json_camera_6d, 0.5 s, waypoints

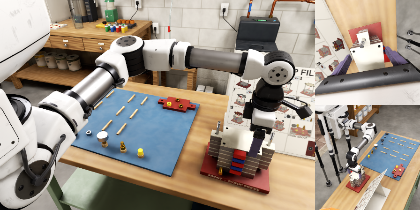R 279 99 595, 3 82 58, -37 54 -75, 100. Base. Camera 567, -3 -82 -57
{"arm": {"position": [0.279, 0.099, 0.595], "rotation": [0.929, 0.188, -0.320, -0.369, 0.545, -0.753], "gripper": 0.100}, "base": [0.000, 0.000, 0.000]}

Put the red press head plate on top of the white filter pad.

{"arm": {"position": [0.254, 0.019, 0.590], "rotation": [0.929, 0.188, -0.319, -0.369, 0.545, -0.753], "gripper": 0.100}, "base": [0.000, 0.000, 0.000]}
